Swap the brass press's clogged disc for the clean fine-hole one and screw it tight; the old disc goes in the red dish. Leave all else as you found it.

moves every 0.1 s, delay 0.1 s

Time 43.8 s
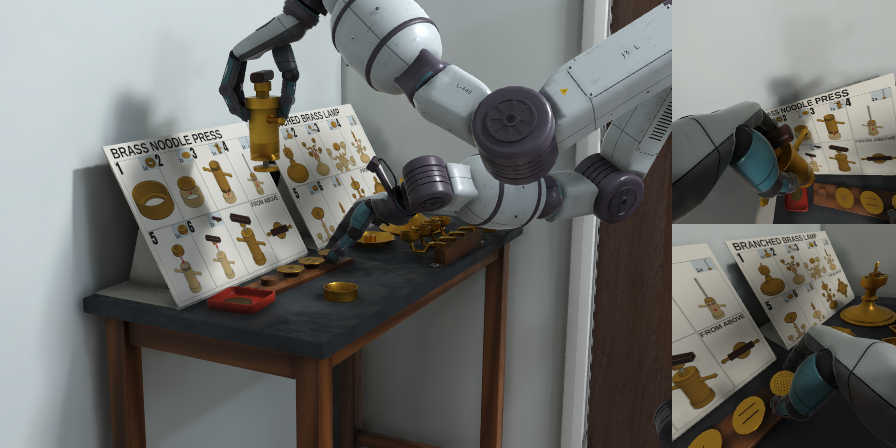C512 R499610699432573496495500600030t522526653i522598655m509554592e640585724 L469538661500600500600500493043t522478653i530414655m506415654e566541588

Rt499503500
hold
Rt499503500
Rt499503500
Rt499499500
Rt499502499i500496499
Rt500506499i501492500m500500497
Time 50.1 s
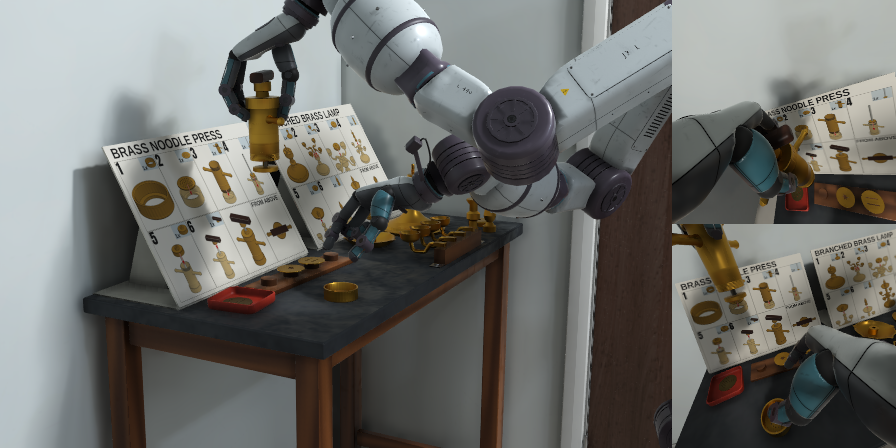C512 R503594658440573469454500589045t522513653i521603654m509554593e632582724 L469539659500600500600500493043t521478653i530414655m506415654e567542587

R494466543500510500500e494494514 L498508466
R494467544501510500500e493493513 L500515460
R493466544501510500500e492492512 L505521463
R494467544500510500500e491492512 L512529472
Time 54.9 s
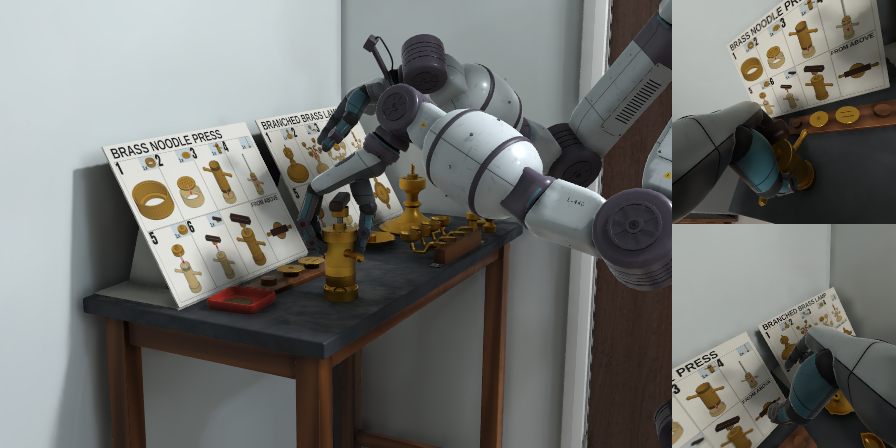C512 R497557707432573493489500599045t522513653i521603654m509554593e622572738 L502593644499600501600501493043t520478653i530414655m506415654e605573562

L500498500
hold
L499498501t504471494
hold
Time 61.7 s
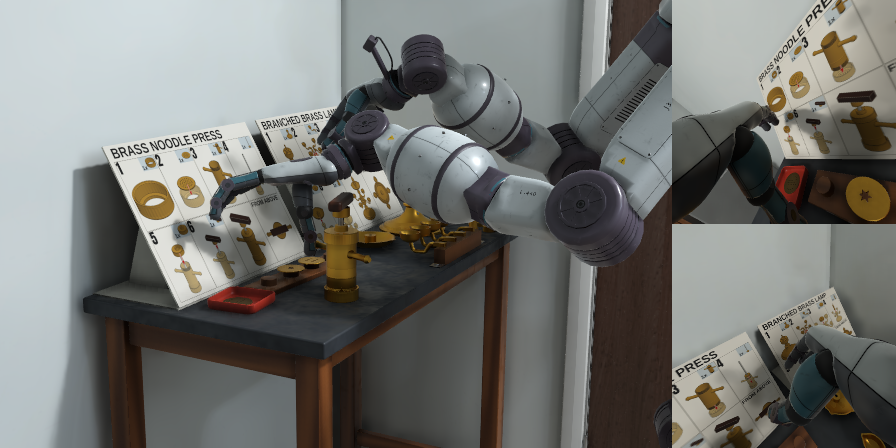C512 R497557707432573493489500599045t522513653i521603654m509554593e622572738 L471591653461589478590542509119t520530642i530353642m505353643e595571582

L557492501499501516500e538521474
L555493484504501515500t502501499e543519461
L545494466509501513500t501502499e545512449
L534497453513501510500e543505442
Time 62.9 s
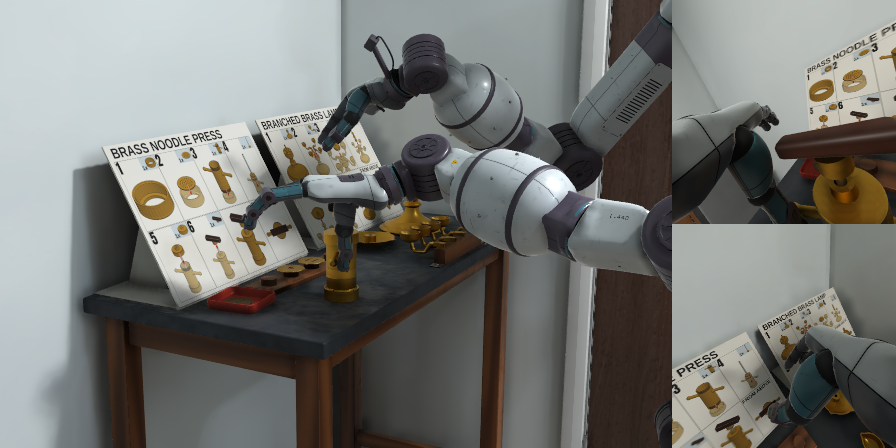C512 R497557707432573493489500599045t522513653i521603654m509554593e622572738 L479591622453588506586545525119t522532641i530353642m505353643e608568547

L461504541489501488500e447486551
L475501552486502493500e456488556
L494499558484502498500t502500500e470495553
L511495558483501503500e484500546
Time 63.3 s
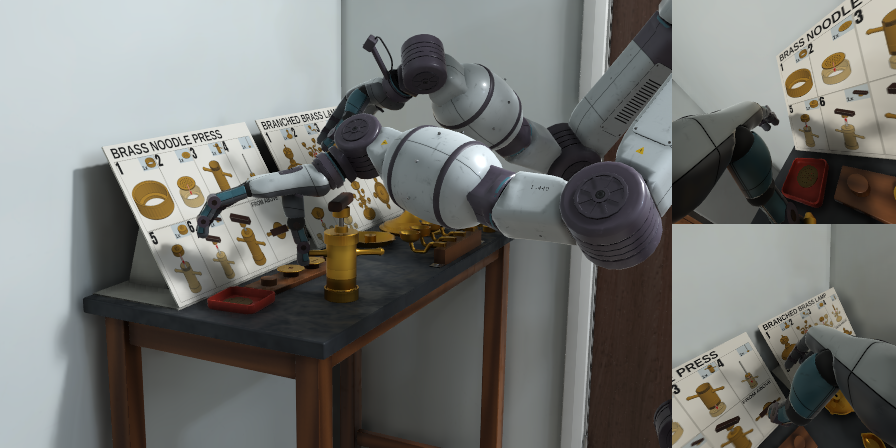C512 R497557707432573493489500599045t522513653i521603654m509554593e622572738 L465593639466594491592535517119t520531641i530353642m505353643e589563568

L530494550485501509500t503500500e500508531
L543491539489501513500e513514514
L553492521494501515500t502501500e524519494
L557492506498501516500t502501500e531520479
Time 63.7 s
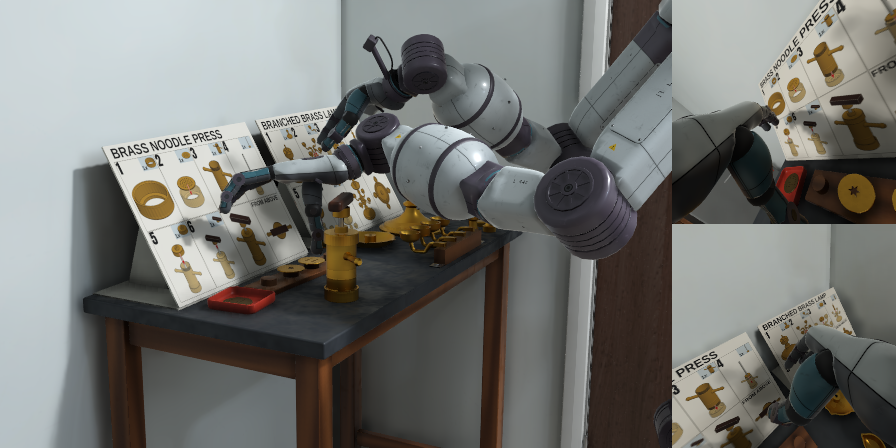C512 R497557707432573493489500599045t522513653i521603654m509554593e622572738 L478589657454585476587549508119t521530642i530353642m505353643e593568575

L555493485503501515500e537517462
L548493469508501514500e540511450
L535497455512501510500e540503441
L520500446515501505500e536495439
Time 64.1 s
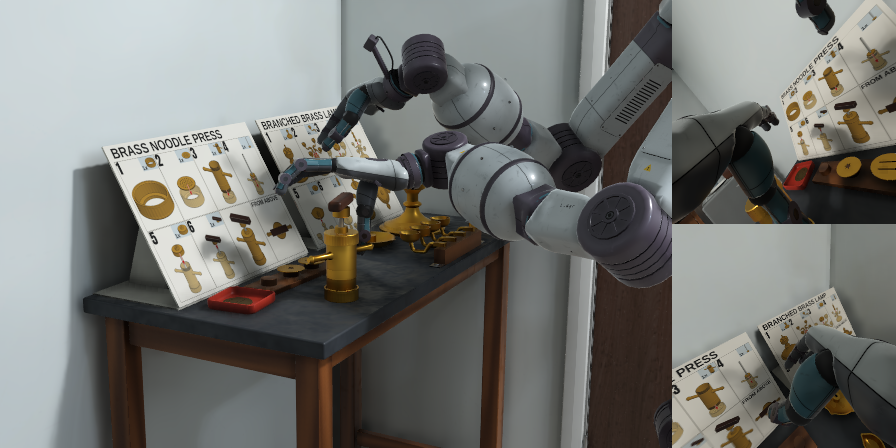C512 R497557707432573492489500599045t522513653i521603654m509554593e622572738 L498585649437575482575565511119t524530642i530353642m505353643e608573555

L500502443516501500500t498501499e526487443
L483505446515502495500e514481452
L466507455512502491500t497501500e497479468
L454509468509501487500e482479485
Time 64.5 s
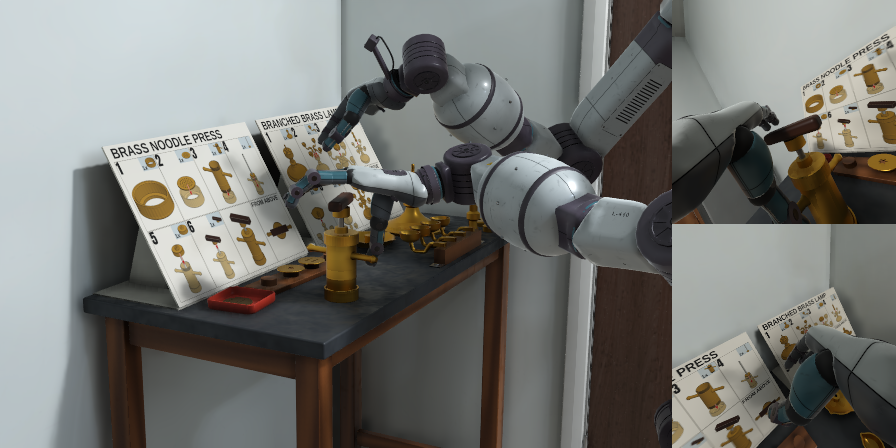C512 R497556707432573493489500599045t522513653i521603654m509554593e622572738 L496587627439579501577560523119t522532641i530353642m505353643e614566536

L447510486504501485500t498500500e466482506
L444507503499501484500e455483523
L450508523494501485500t499499500e449487540
L458505538490502488500t500499500e449489553
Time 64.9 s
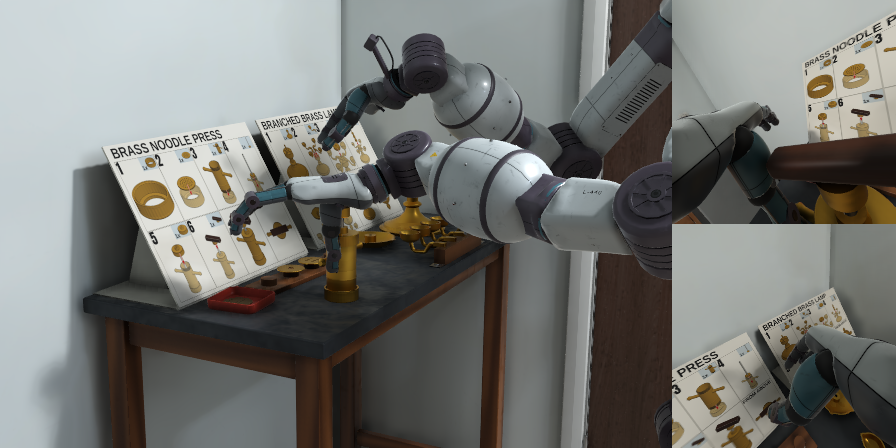C512 R497557707432573493489500599045t522513653i521603654m509554593e622572738 L474592624457590504588541524119t520532641i530353642m505353643e597559544

L474503551486502492500e457493559
L490498557484501497500t502500500e467495558
L511496558483501503500t502500500e481501549
L527493552484501508500t502500500e495507536
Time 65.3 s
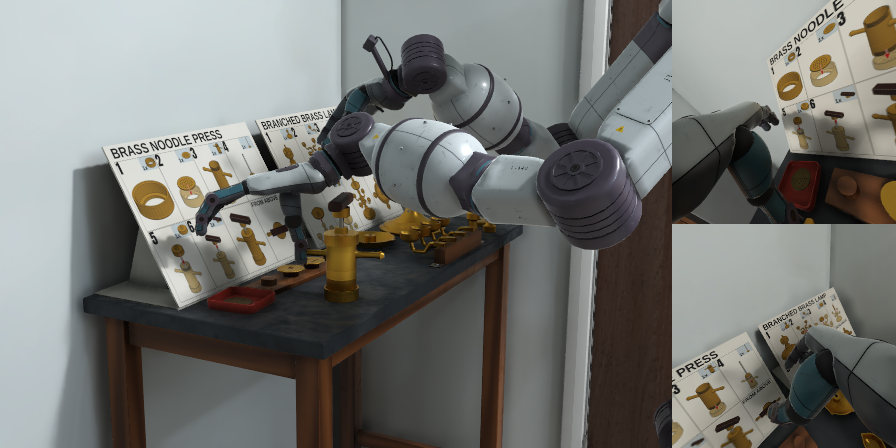C512 R497557707432573493489500599045t522513653i521603654m509554593e622572738 L465593644466593487592536515119t520531641i530353642m505353643e583557567

L542492540488501512500t502500500e508514518
L552491525493501515500e518517500
L557492506498501516500e527519480
L556491489503501516500e532516465
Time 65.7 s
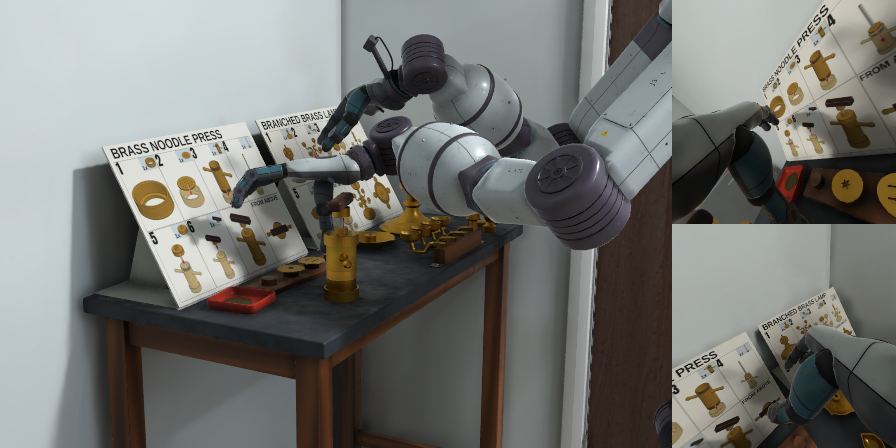C512 R497557707432573493489500599045t522513653i521603654m509554593e622572738 L483589657450583475584553507119t521530642i530353642m505353643e589563568

L549494470508501514500t501501500e536511451
L538497457512501511500e537504442
L521500446514501506500e534494439
L505502443515501501500e529486441
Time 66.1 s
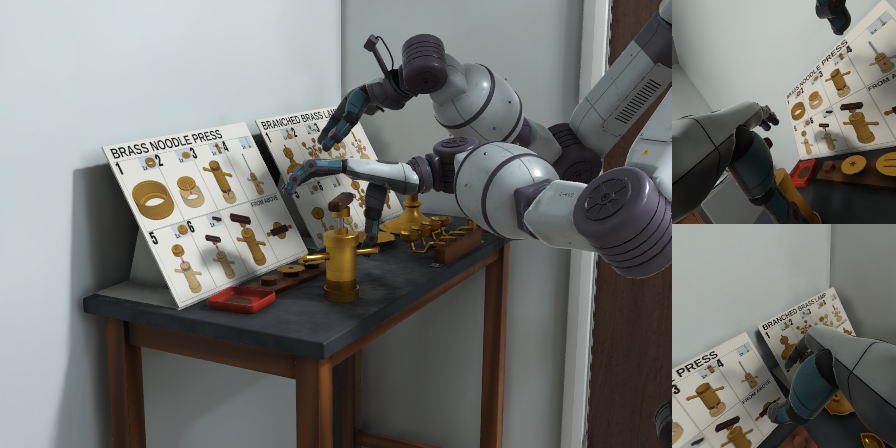C512 R497557707432573492489500599045t522513653i521603654m509554593e622572738 L499586647436575484574566512119t523531642i530353642m505353643e600566552

L488503447514501497500t498501499e518481451
L477507457512502493500e508480464
L470506469509501491500t497500500e497482479
L470503480506501492500
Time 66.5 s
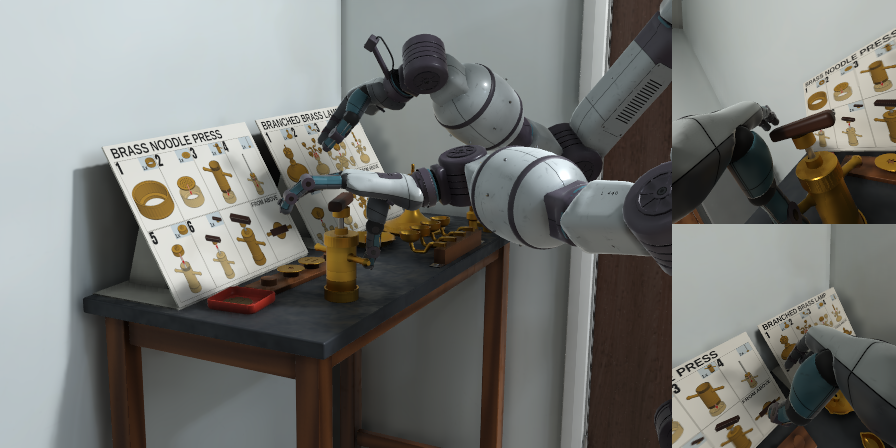C512 R497557707432573493489500599045t522513653i521603654m509554593e622572738 L494588625440580502578558524119t522532641i530353642m505353643e607557530

L482503490
L495502497501500498500
L500499500
Lt500499500
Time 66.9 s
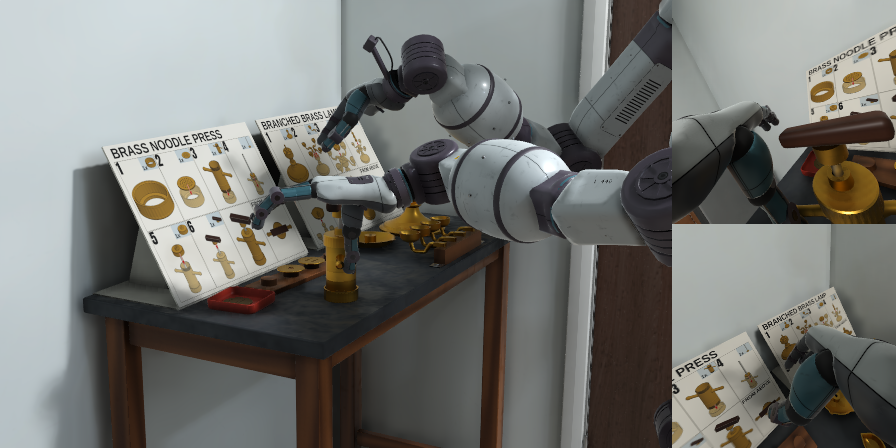C512 R497557707432573493489500599045t522513653i521603654m509554593e622572738 L488590622445584506582551526119t521532641i530353642m505353643e606555529

hold
hold
R501504496500499501500
R504509491499499502500
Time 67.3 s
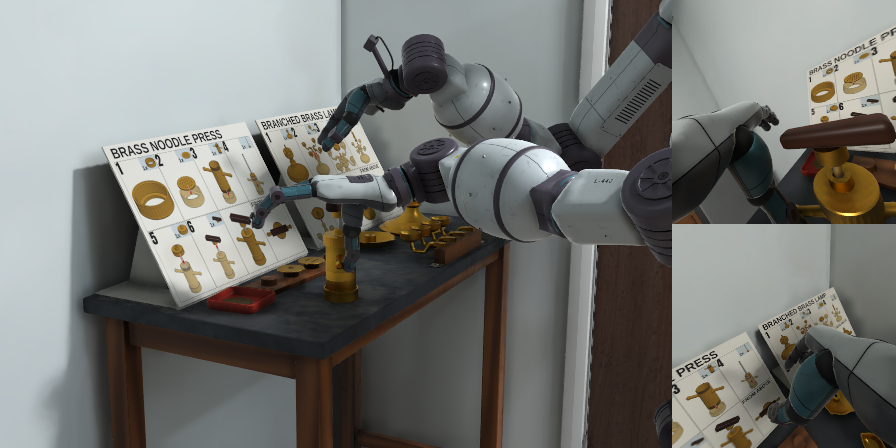C512 R497557707432573493489500599045t522513653i521603654m509554593e622572738 L488589622445584506582552526119t521531641i530353642m505353643e606555529

R508518482499498504500
R511525473499497506500 Lt501500500
R514533466498496508500e527517493
R516535463498495509500e530517494
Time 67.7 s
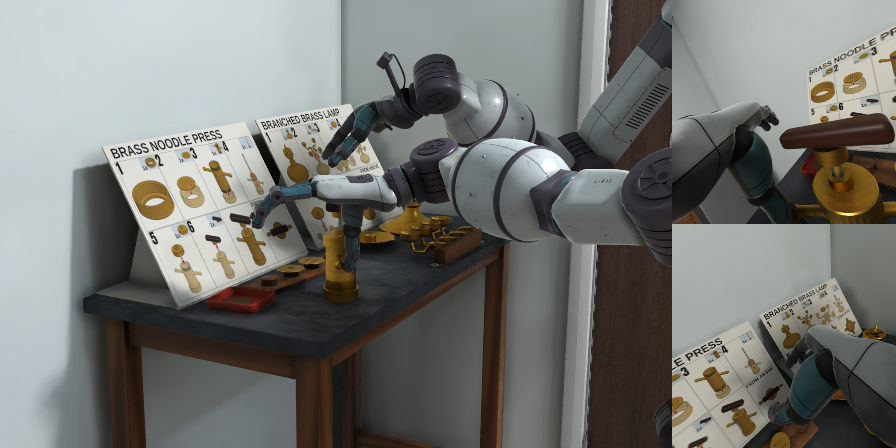C512 R500565698428568489485501599045t522513653i521603654m509554593e628576735 L488589622445584506582552526119t521531642i530353642m505353643e606555529

R516537463498495509500e530516493
R516537462497495509500e529516491
R516537462497495509500e528514491
R516537462498495509500e526513491
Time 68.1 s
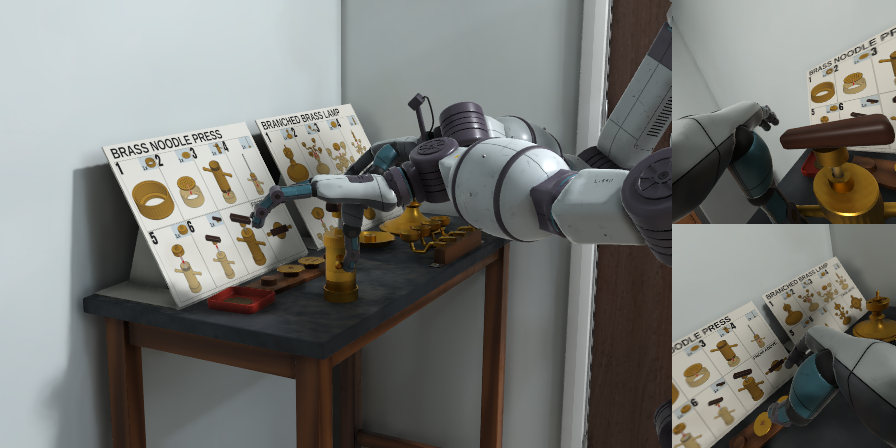C512 R506580682421558481478501598045t522513653i521603654m509554593e639583732 L488589622445584506582552526119t521531642i530353642m505353643e606555529

R515536462498495510500e524511490
R515537462497495509500e522510489
R515534464497495509500e519508489 Lt501501500
R514532467498495508500e516507489
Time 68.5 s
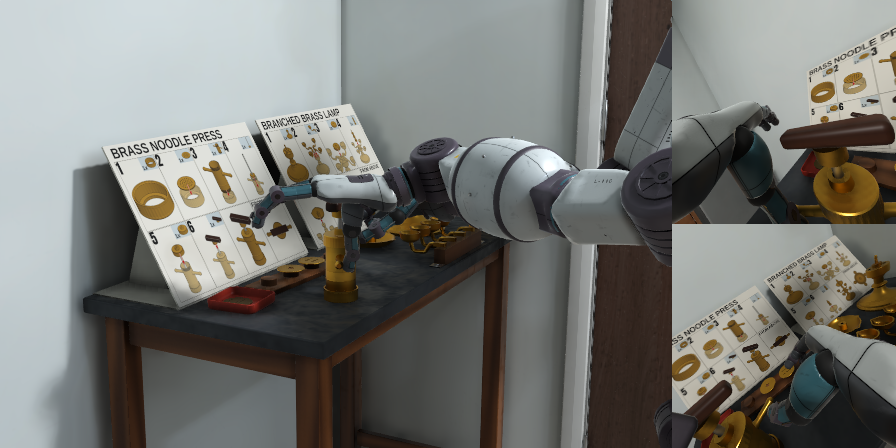C512 R513596664415545473470501596045t522513653i521603654m509554593e651589726 L488589622445583506582552526119t521531642i530353642m505353643e606555529

R512530470498496507500e513506489
R510525474498496506500e509505490
R508520479498497505500e507503492
R507517484499498504500 Lt500499500
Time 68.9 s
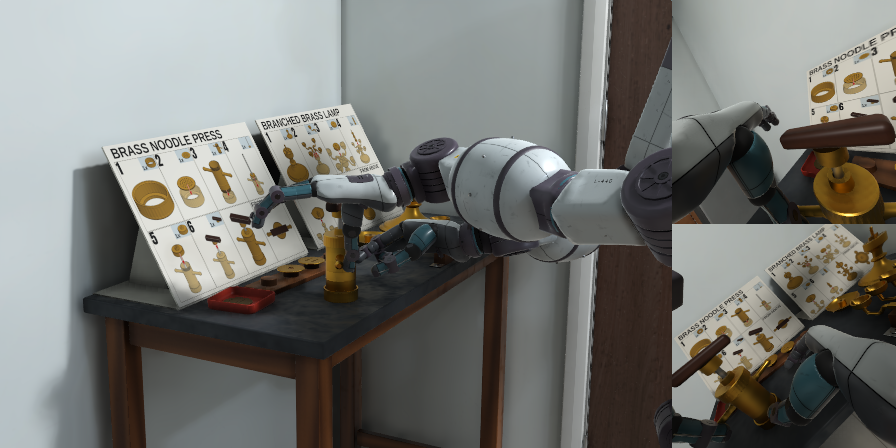C512 R517607652413537468465500594045t522513653i521603654m509554593e655591721 L488589622445584506582552526119t522531642i530353642m505353643e605556529

R505511489499498503500
R504508493
R501503497 Lt499500500
hold
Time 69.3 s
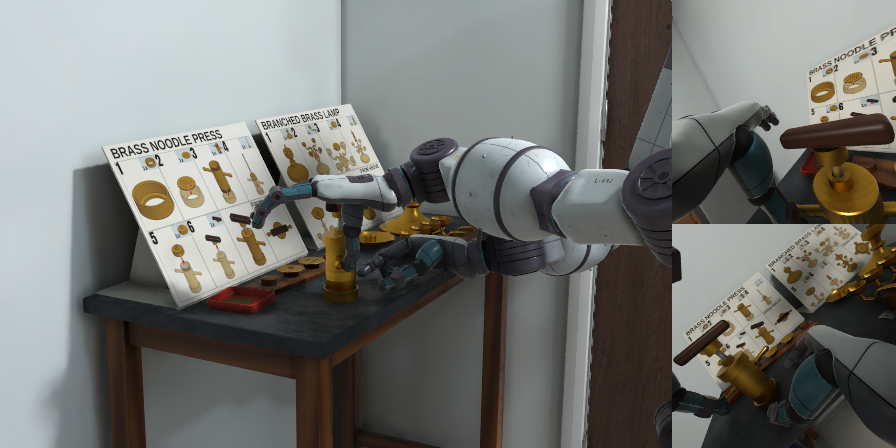C512 R519610649412534466464500593045t522513653i521603654m509554593e656591720 L488589622445584506582552526119t522530642i530353642m505353643e606555529

hold
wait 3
R499500500
hold
hold
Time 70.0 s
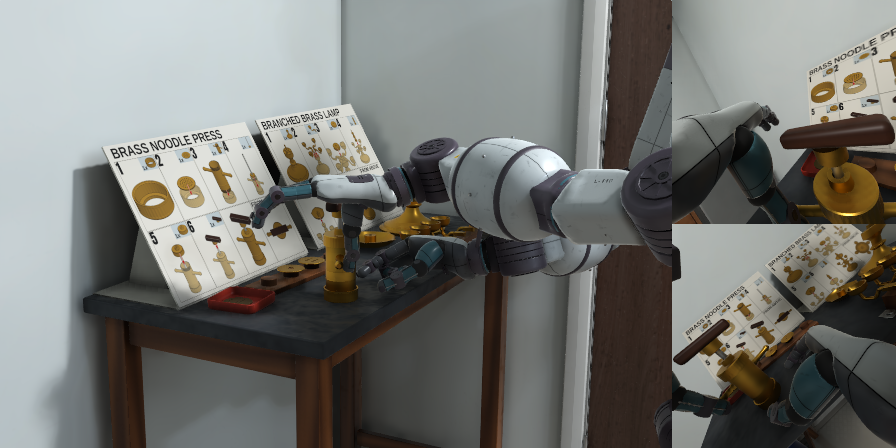C512 R518610649413534466464500593045t522513653i521603654m509554593e656591720 L488589622445584506582552526119t522531642i530353642m505353643e606555529

hold
R498501498
R494502496
R488503494
R484504492
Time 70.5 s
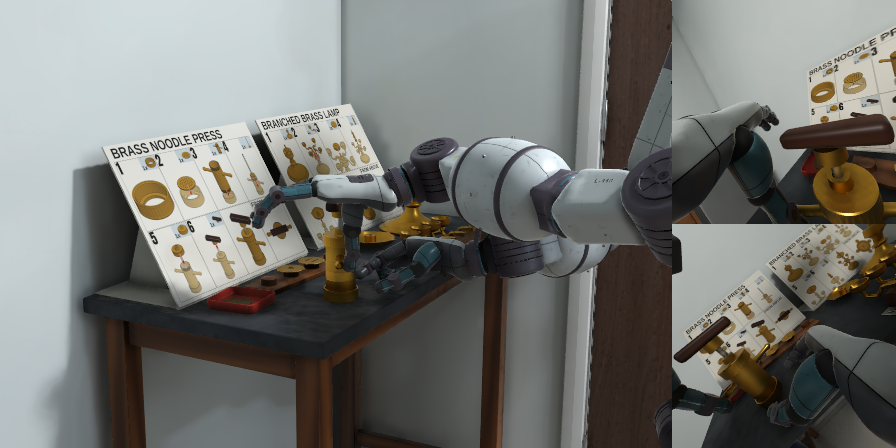C512 R516611647412534466464500593045t522513653i521603654m509554593e654591718 L488589622445584506582552526119t521531642i530353642m505353643e606555529

R481505492 Lt499501500
R481505492e482497490
R484504493
R487502495t500503500i500498500 Lt501499500
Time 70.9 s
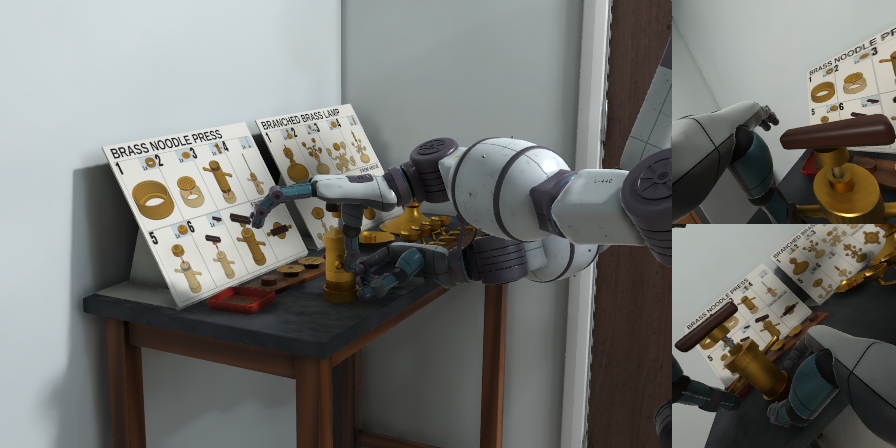C512 R508613644412534466464500593045t522513653i521603654m509554593e648590713 L488589622445584506582551526119t520532642i530353642m505353643e606556529

R491501496t500505500i500497500
R495500498t500511500i501490500m500500497
Rt500501500i500498500m499500500
Rt500497500i500501500m500500501
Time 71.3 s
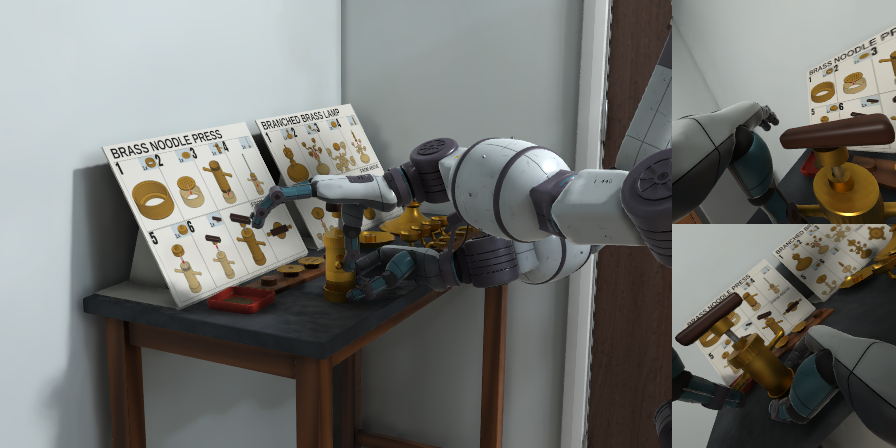C512 R505613643412534466464500593036t522520653i522598655m508554591e646590711 L488589622445584506582552526119t522531641i530353642m505353643e605556529

hold
Rt500503500i499500500
Rt500505500
Rt500505500
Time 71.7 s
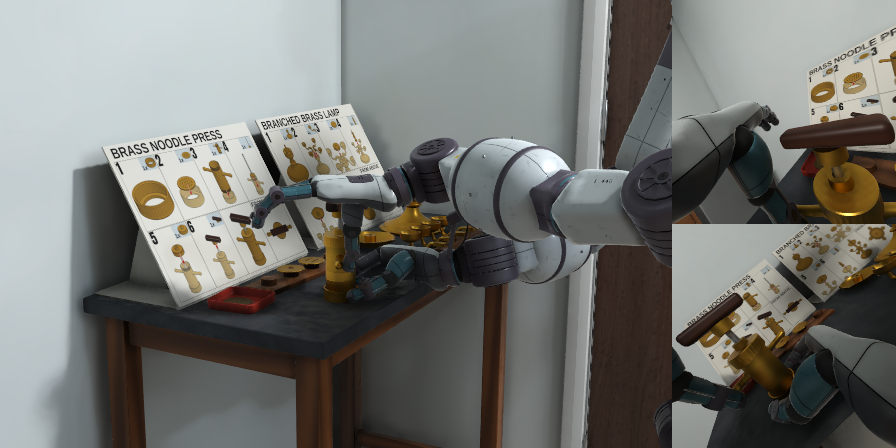C512 R506613643412534466464500593038t522518653i521600654m509554593e646590711 L488589622445583506582552526119t521531641i530353642m505353643e605556529

R500501500t500504500i501500500
Rt500504500
Ri501495500
Rt501514498i502484499m500500497
Rt502524495i503474496m500499496
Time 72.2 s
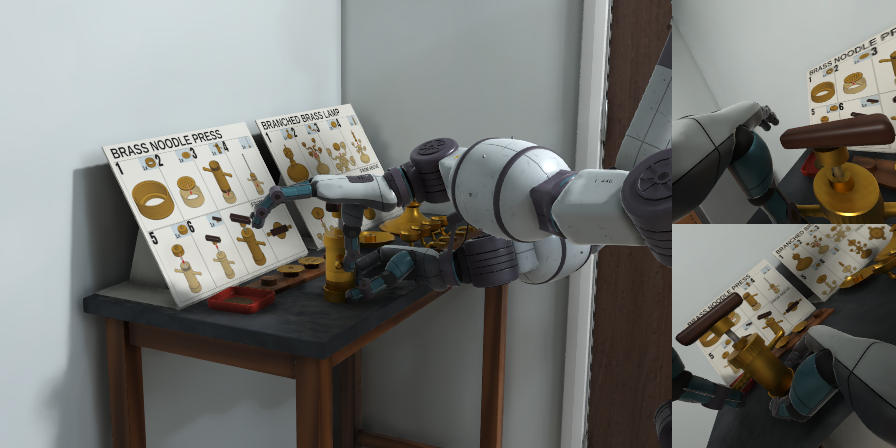C512 R506613643412534466464500593033t522523653i522598655m509554592e646590711 L488589622445583506582552526119t521531641i530353642m505353643e605556529

Rt502527494i503473495m500500496 Lt500501500
R500501500t502529493i504471494m500500496
R500502500m500500496
R500503500m500500496
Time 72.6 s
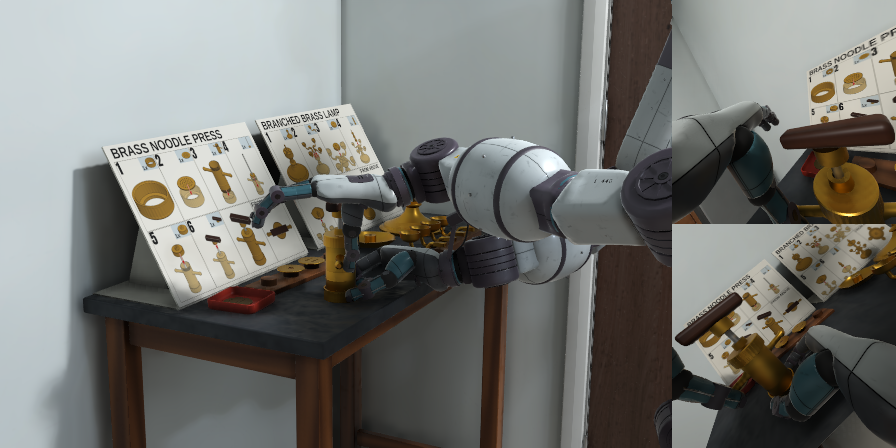C512 R506614643412534466464500593031t522524653i522597655m509554586e646590711 L488589622445583506581552526119t521532641i530353642m505353643e605556529

Ri503471494m500500496 Lt500499500
hold
Rm500500496
hold
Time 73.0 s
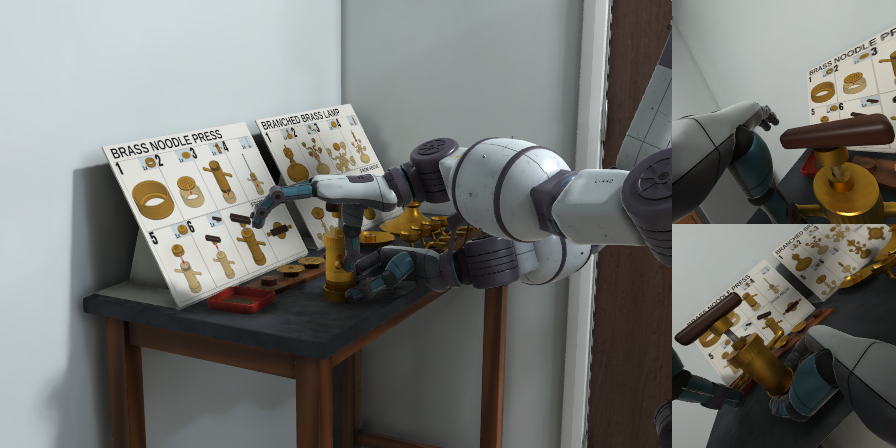C512 R506614643412534466464500593031t523524653i522597655m509554582e646590711 L488589622445583506582552526119t521531641i530353642m505353643e606556529

hold
Rt501528493m500502498 L498500500
L496500499
L495500499
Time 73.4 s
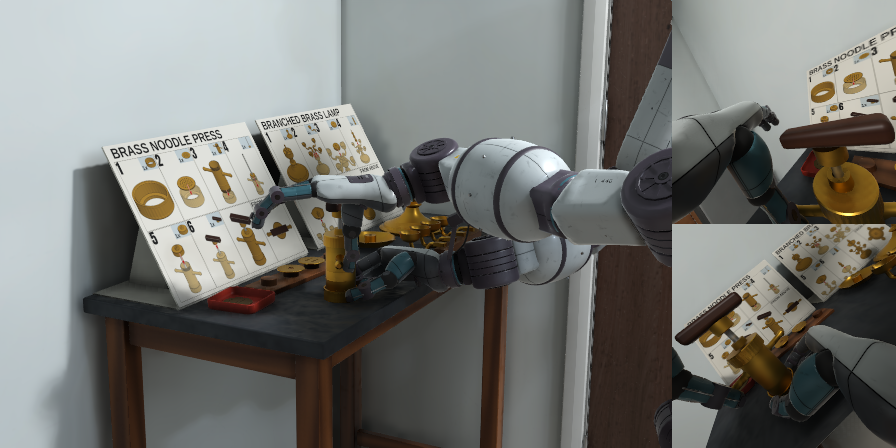C512 R506614643412534466464500593032t523524653i522597655m509556579e646590711 L487589622445584506582551526119t521531641i530353642m505353643e605556530

L494499498
L493500498
L493500498
L493500499
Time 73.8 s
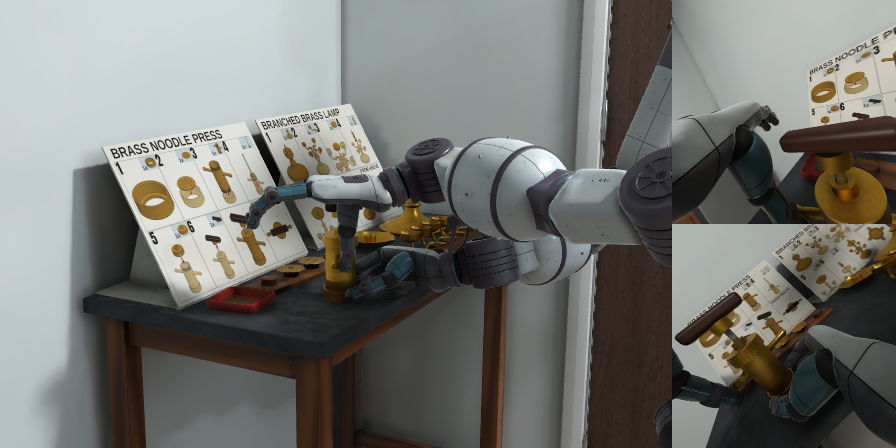C512 R506614643412534466464500593032t523524653i522597654m509556578e646590711 L485589621446584506582551526119t522531641i530353642m505353643e605555530

L493500499
R500503500 L493500499
R500500500500500500500 L501500499
Lt499499501
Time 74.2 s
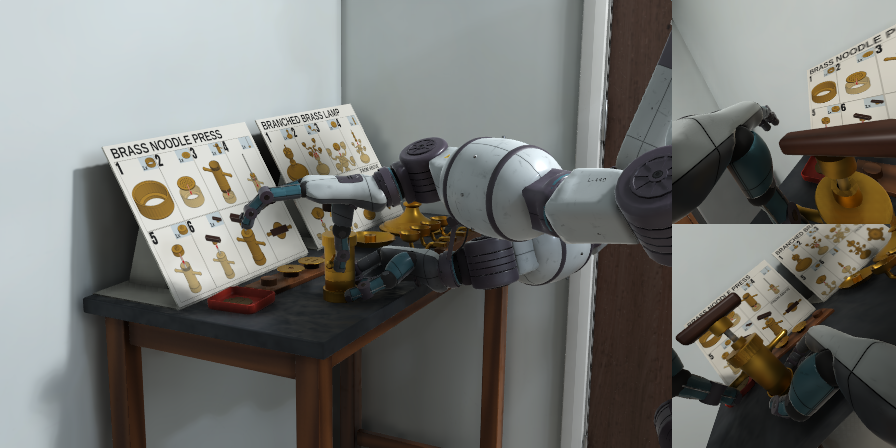C512 R505614643412534467464500593032t523524653i522597654m509556578e646590711 L484589621446584506582551526119t522531641i530353642m505353643e604555531

R500501500
hold
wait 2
R500500500t500516497i502484498 L503498498
R500498500t500501500i500498500 L507493496
